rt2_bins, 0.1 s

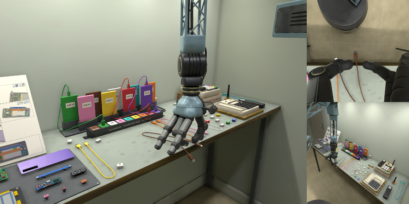R 312 393 857, -12 0 -99, -55 83 7, 25, tips 0 -25 158, 30 122 159, 0 23 160, -30 125 157. Base. Camera -398 589 1231, 95 -9 -29, -9 -100 0

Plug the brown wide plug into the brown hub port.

0 128 128 128 128 128 128 214 128 128 128 128 128 128 128 128 128 128 128 128 128 128 128
